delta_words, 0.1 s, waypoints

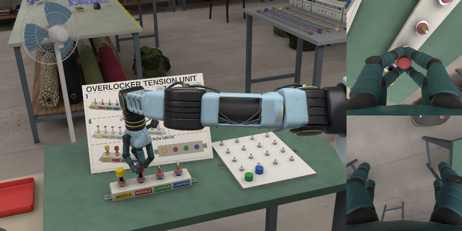R 828 490 1140, 0 100 0, -100 0 3, 112, tips 19 -66 131, 19 66 131, -19 66 131, -19 -66 131. L -139 679 1101, 0 100 0, 76 0 -65, 0, tips 19 5 131, 19 -6 131, -19 -5 131, -19 6 131. Base. Camera 770, -2 42 91, 100 5 0

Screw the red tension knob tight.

R right 0 tipaway 0 L right 1 up 1 cw 12 open 1t500492496i500514493m500513494r500486493 B500500500
